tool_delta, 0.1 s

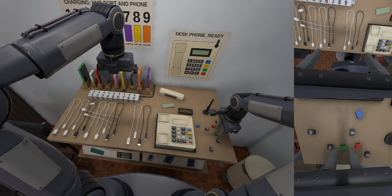R 366 603 316, 0 100 0, 0 0 100, 28. L -104 344 382, 0 100 0, 99 0 -12, 110. Base. Camera 1511, 0 75 66, 100 0 0

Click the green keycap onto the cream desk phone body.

R501501520 L500500500500500500500 B500500500
